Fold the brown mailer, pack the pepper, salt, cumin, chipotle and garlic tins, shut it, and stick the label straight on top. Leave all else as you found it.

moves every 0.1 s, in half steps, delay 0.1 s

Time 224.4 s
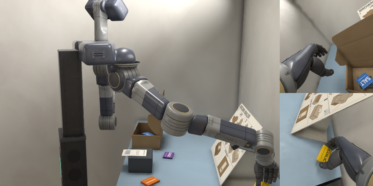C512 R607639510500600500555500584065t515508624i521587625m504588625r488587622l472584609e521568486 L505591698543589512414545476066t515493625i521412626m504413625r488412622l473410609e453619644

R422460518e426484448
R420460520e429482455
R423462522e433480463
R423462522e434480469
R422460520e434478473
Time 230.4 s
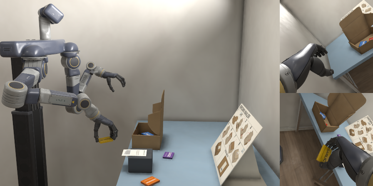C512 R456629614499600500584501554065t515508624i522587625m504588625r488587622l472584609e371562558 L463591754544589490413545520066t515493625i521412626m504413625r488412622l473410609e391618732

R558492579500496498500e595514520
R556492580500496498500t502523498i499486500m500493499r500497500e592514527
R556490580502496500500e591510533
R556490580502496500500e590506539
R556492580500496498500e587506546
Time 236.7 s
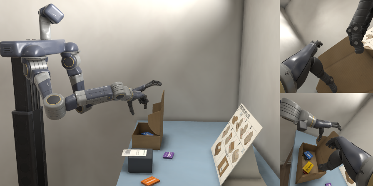C512 R495596644525585547547447571078t515501624i521593625m504593625r488594622l472595607e401580575 L522592674585551486450586509096t516536606i521370607m504370608r487369605l469375584e409616732

R504458475516490487500 L500496498
R499480492507494495500
hold
R499500504500500500500
R500500502
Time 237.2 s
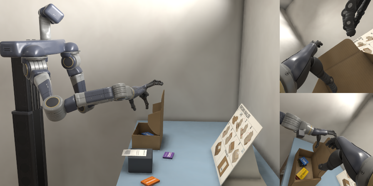C512 R496590641527580554541439568077t515501624i521593625m504593625r488594622l472595607e401582576 L522591674585550485451586509096t516536606i521370607m504370608r487369605l469375584e409616732

hold
L506508501
L523522502
L535534502
L533538500
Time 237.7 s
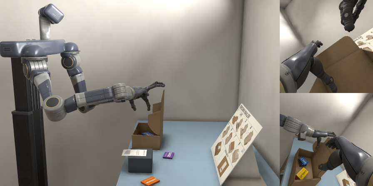C512 R496590641527580554541440568077t515501624i521593625m504593625r488594622l472595607e401582577 L527596674585550485450586509096t516536606i521370607m504370608r487369605l469375584e412615732

L520536499
L506536499
L486530502
L467524508
L457526509i500505504
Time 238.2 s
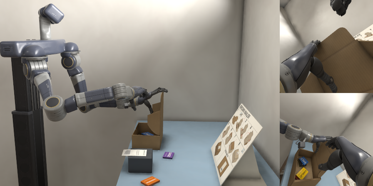C512 R495590641527580554541439568077t515501624i521593625m504593625r488594622l472595607e401582577 L527603674586549485452587509096t516536606i521365603m504370608r487368604l469375583e410616732

L457532509i500507506
L461538509i500509507l500501501
R502500502 L465548508i500511509r500503502
L469556507i500513510r500504503
L471564507i500515511r500505504l500501501
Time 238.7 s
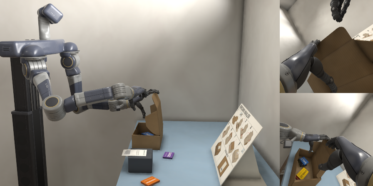C512 R495590641527579554541439568077t515501624i521593625m504593625r488594622l472595607e401582577 L515609676586548485452587509096t516536606i521365603m504369608r487368603l470375584e398618734

L475552506499500506500i500514510
L473542507499500508500r501500500l499499498
L469530507503498516500r500499499
L463518508504498526500i500506503
L461516509505500528500i500505503
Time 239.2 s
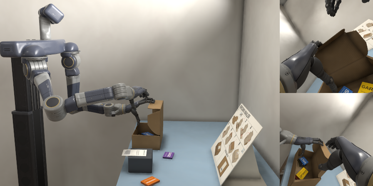C512 R495590641527580554541440568077t515501624i521593625m504593625r488594622l472595607e401582577 L508618677581558487443582509096t516536606i522373609m504369608r488370605l470377586e390619735

L461520507504502526500
L468520505503500520500i499504502
L483514505i499504502
L492508503i500503502
Li500503502
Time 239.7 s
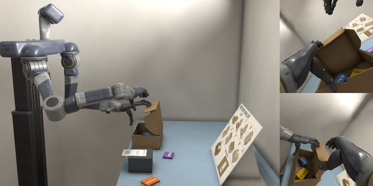C512 R496590641527580554541440568077t515501624i521593625m504593625r488594622l472595607e401582577 L501621678573567488434574511096t516536606i521372608m504369608r487370604l470377586e385618736

hold
hold
Li500503502m500501501
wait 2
Li500502502
L499478504t500498501i500502501m500502501r500502502l500499499
L497434507t500494504i500504502m500503501
L495402507t500493505i499504502m500504501r500506505l501503503
L493394507t500497502i499502501m500501500
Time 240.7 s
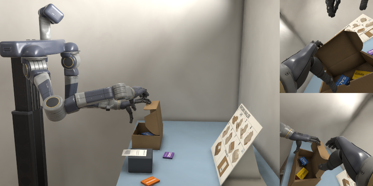C512 R496590641527580554541440568077t515501624i521593625m504593625r488594622l472595607e401582577 L501612679572568488433573511096t516533609i521373609m504371609r488372606l470377586e388619735

L495412509500506502500t500499501m500500501
L504444513502514502500t500499501i500501501m500500501r500501501
L511470518502522502500t500502500i500500501m500502502r500502502l500501501
L514486520501526504500t499499502i500502502m500504504r500504503l501502502
L516492522501526504500t499493506i500509508m500511509r500505504l501502502
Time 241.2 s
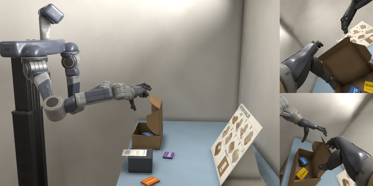C512 R496590641527580554541440568077t515501624i521593625m504593625r488594622l472595607e401582577 L502596682569570480433572520096t516531611i521375610m504373611r488377611l471381590e393618735

L518494521502528502500t500496504i500500501m500501500r500500501
L516494520502528502500t501500500i500501501m500502502r500502502l500501501
L516494520501528504500t500497502i500506504m500504504r500505504l500503503
L515494518501528504500t500491505i500510507m500511508r500506504l500508507
L515494518501528504500t500494504i500502501m500501500r500503502l500504504e546488531
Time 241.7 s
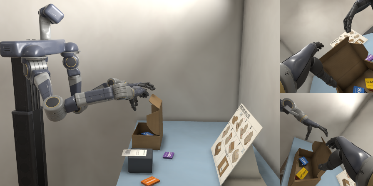C512 R496590641527580554541440568077t515501624i521593625m504593625r488594622l472595607e401582577 L507594687560572465438569538096t515525616i521382617m504381618r488383616l472384593e401617738

L515494518503528504500t500493502i500504501m500502499r500504502l500505504
L516496520503528504500t500501499i500505503m500505503r500506503l500505503
L516494520501528504500t500493503i500510506m500511507r500506503l500504503
L516494520501528504500t500499500i500499500m500499500r500501500l500500501
L515494518501528504500t500501499i501502501m500501501r500503502l500503503
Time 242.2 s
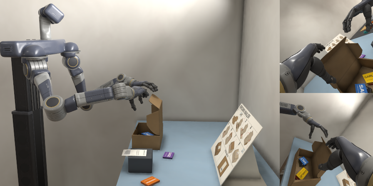C512 R496590641527580554541440568077t515501624i521593625m504593625r488594622l472595607e401582577 L512593691546575453449566555096t515516621i521391622m504391624r488390620l472392600e414613747

L517494517501528504500t500499501i500504502m500504502r500504502l500506504
L517494517503528504500t500492504i500510504m500511503l500506503
L518494519503526504500i500505503m500505502r500505500l500503502
L515494518501526504500t500491503i500507502m500504501r500505500
L515494518501528504500t500503499i500504501r500506500l500503502
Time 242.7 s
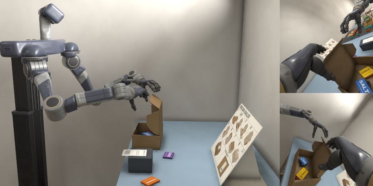C512 R496590641527580554541440568077t515501624i521593625m504593625r488594622l472595607e401582577 L516592696530577444462563568096t515510624i521397625m504396625r488396622l472398604e428604753

R514498498 L517494517503528504500t500499500i500506501m500504500r500507500l500505503
R544500494 L517494517503526504500i500504500m500504500l500504502
R564500495 L519494517503526504500t500491501m500504500r500505500l500503502
R570500494 L519496517503528504500t500492501i500502500m500505500l500503501
R554498495 L512496512502522502500t500493501i500503500m500504500
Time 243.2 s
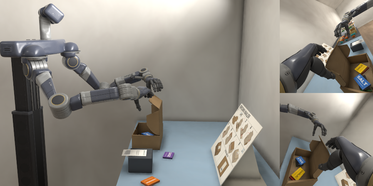C512 R506591640526580554541440568077t515501624i521593625m504593625r488594622l472595607e412577582 L521591700512579440479561577086t515504624i521405626m504402626r488405622l472404607e443591756

R524498496e527482514 L503496506t500497500m500504500
Re508490501 Lt500494501i500501500m500501500
Lt500499500m500502500
Lt500494500i500502500m500502500
Lt500502500i500500499m500501500
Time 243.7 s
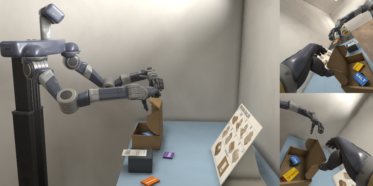C512 R511590639527580554541440568077t515501624i521593625m504593625r488594622l472595607e414575583 L522590701507580440485560578076t515497625i521407626m504406625r488406622l473409608e445588756

Lt500496500i500502500m500502500
R498502502 L500500498t500504500i500499500m499500500
Lt500503499
Lm500499500
hold
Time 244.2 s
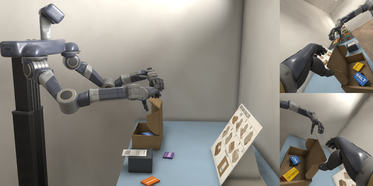C512 R512591639527580554541440569077t515501624i521593625m504593625r488594622l472595607e414575583 L523591701507580440484560578076t515499625i521408626m503407626r488406622l473409608e445588756

hold
R526528508498504500500 L519528480500496500500
R549554516498506502500 L538554463502492502500
R539548528498504502500 L527546455
R518526533 L505526459
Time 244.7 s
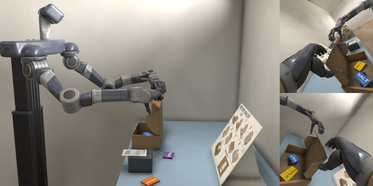C512 R518598642527580553543441568077t515501624i521593625m504593625r488594622l472595607e420576590 L528598696508580441481559578077t515499624i521408626m504407625r488406622l473409608e447587751

R501518530 L490520467
R492520524500498498500 L486520478500502498500
R478522514504488497500 L476522492496512499500
R465524508508478497500 L464524502494522499500e506492501
R455526508507472493500 L457524507493528495500
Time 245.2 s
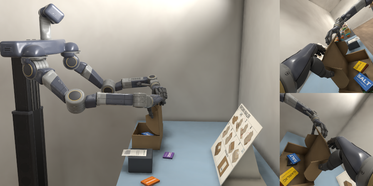C512 R517604648525579556539439569079t515500624i521594625m504593625r488594622l472595607e421579595 L524604690505579439486561578079t515500624i521407625m504407625r488406622l473409608e446589749

R448524507504470487500 L451524509492530489500t500499501
R446528507499472482500i500497501e492512499 L446528507493528483500
R447532509496478476500t500501500e482520491 L446532507496522476500t500498501
R449536509493482473500i500496501 L448536507499518472500t500499500r500503500l500499500
R451542509491484469500 L452540506499516470500t500494501i500504501m500501500r500505500l500501500
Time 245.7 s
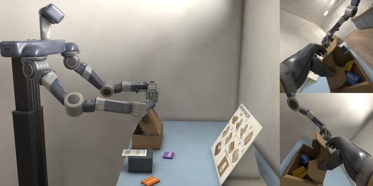C512 R504612650524575562511435575079t515500624i521594626m504593625r488594622l472595607e416585593 L511612692502575434515565575079t515500625i521405625m504407625r488406622l473409608e441595750

R457546507490486467500 L456544506498514468500t501493501m500502500
R463548506489486469500i500497500 L462548505500514467500
R468548505486482476500t501502501i500497500 L468550503505518473500t500496500i500504500
R476546504485480484500 L476546502509520480500
R486530502490488492500 L486530500508514488500
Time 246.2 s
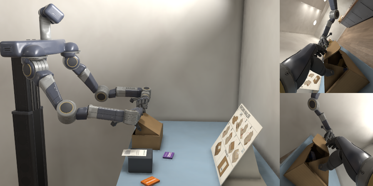C512 R495625652534574558482445581078t515500624i521592626m504593625r488594622l472595607e411591594 L502625694513574434543556571072t515496625i521408626m504409626r488411622l473410608e435600750

R494510501496496499500 L494510499t500497500i500503500m500501500r499502500l499501501
R496500501t500503500i500498500m500499500r500494500l500495502 Lt500496500
R496498501500500500500t500506500i500496500m500498500 Lm500501500
Ri500497500 Lt500498500r500501500l500502500
Rt500506500i500496500m500497500r500497500l500498500 Lt500500499m500501500r500501500
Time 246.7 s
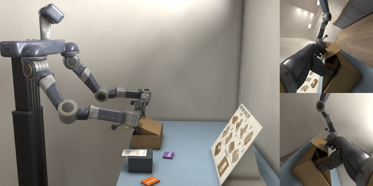C512 R494628652534575557478448582074t515503625i521591625m504592625r488588622l472590609e411591594 L501628694513575436548552571070t515494625i521409626m504410626r487413622l472411609e435600750

Rt500505500i500496500m500497500r500497500l500497500 Lt500501500i500501500
Rt500503500r500497500 Lt500501500r500501500
Rm500498500r500497500l500498500
Rt499501500l500498500 Lr500501500l500501500
Rt499500500
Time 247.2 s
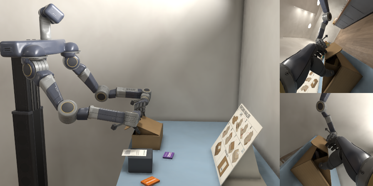C512 R494628652534575557478448582069t515505625i521589625m504589625r488584622l473586609e411591594 L501627694513575436548552571072t515496625i521409625m504410626r487414622l472412609e435600750

Ri500498500
Lt499500500
R502496500500502502500 L500496498498498502500
R510474498506508509500 L510472498496490511500
R519450495513516516500t500499500e507486491 L522448496494482521500
R527440493514518522500 L530438495495482527500
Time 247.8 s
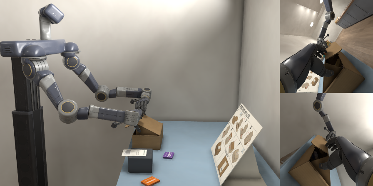C512 R496622652532575558487442581070t515504625i521589625m504588625r488583622l473585609e411589593 L504622694511575435538558572072t515497625i521409625m504410626r487414622l472413609e436599750

R531442493513516526500m500501500 L532440497497484531500
R533444490511516529500t500501500 L537438502499484531500t500499500e536464506
R531444480507514529500t500501500i500499500 L540436507501484530500t501504500i500496500m500495500r500491500l500493499
R520442462504512526500i500501500m500499500 L530440511504482526500
R504446442499514520500i500502500m500501500r500503500l500503500 L517446507509478519500
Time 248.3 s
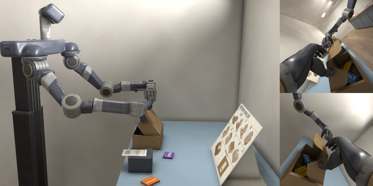C512 R504607647521576561514436575070t515504625i521588625m504589625r488583622l473585609e417581592 L513606694500577436509564576079t515500625i521406626m504407626r487407622l472407608e444591751

R481464426494512513500t500501500r500507500l500507499e476480453 L501458496514472512500l500497499
R461482417489510508500t500503500i500498500m500498500r500503500l500503500 L489470482518470509500
R456494420487508508500t500505500i500496500m500498500r500501500 L483474474517470507500t500499500
R460502436489506508500t500503500m500497500r500497500l500496501 L485474474517470507500
R476518466492504503500t500503500i500498500r500497500 L488476478519470507500
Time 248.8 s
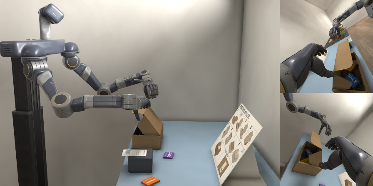C512 R496602626518583552528445579064t515507625i521586625m504587625r488587622l473588609e407579579 L512597691508586450481551584080t515501625i521406626m504406626r487406622l472404607e438597754

R489532494t500509500i500495500m500497500r500495500l500496500 L490476479517470507500
R493538507t499500500i500499500m500499500e499510506 L488476480517470507500
R493538509t500505500i500496500m500497500r500495500l500496500 L486476478518470509500
R493538509t500502500i500496500m500497500r500497500 L486474476518470509500e517484503
R493540509t500504500i500495500m500495500r500496500l500496500 L488474476517470507500
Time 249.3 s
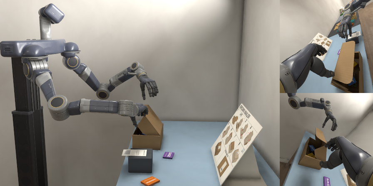C512 R495613626519584551528446579054t515513625i521581625m504583625r488580622l473582609e405583580 L510591685513594469454533582080t515500625i521406626m504406626r487406622l472404607e438596755

R495538507t500504500i500496500m500495500 L490478475519470507500
R495538509t500504500i500495500m500495500r500495500l500496500 L491484471517470507500
R493538509t500504500m500495500 L492490467514468510500
R493538507t500504500i500498500m500498500r500495500l500495500 L495494462510468510500
R493538507t500511498i500495499m500497499 L497500458506468511500
